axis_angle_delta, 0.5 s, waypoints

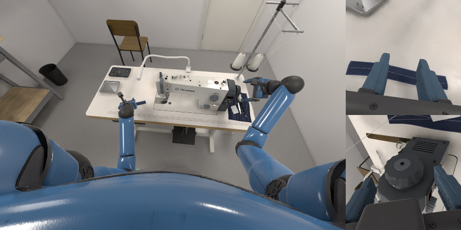R 614 -365 207, 53 31 -79, -83 0 -56, 94. L 573 357 65, 77 31 -56, 38 -92 0, 43. Camera 97 7 747, 50 5 -86, 10 -99 0

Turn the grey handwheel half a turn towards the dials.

right position: 0.3 0.3 -0.5; rotation: 0.02 1.00 0.03 0.3
left position: 0.0 0.0 -0.4
